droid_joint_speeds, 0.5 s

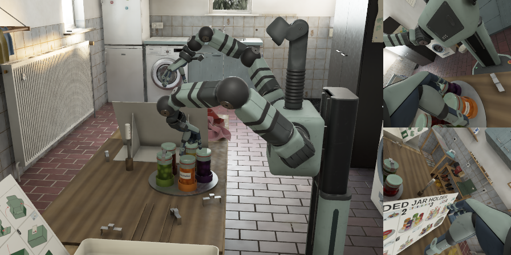R joints 153 44 48 68 71 -40 -88, 525 -351 342, 0 0 -100, 90 43 0, 81, tips 13 -10 103, 18 89 104, 3 90 105, -11 90 102. L joints 139 24 46 97 24 -71 -121, 411 77 196, 0 1 -100, 67 74 1, 55, tips 13 7 104, 13 -85 105, 5 -36 62, -8 -34 55. Torso joints 636. Base. Camera 277 1408 720, 9 -95 -31, -100 -10 0

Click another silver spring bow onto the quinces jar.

[0.00, 0.00, 0.00, -0.01, 0.00, 0.00, 0.00, 0.00, 0.000, 0.000, 0.000, 0.000, 0.000, 0.000, 0.000, 0.000, 0.000, 0.000, 0.000, 0.000, 0.18, -0.05, -0.40, 0.50, -0.13, 0.04, -0.71, 0.32, 0.000, 0.000, 0.000, 0.000, 0.000, 0.000, 0.000, 0.000, 0.000, 0.000, 0.000, 0.000, -0.001, 0.000, 0.000, 0.000]
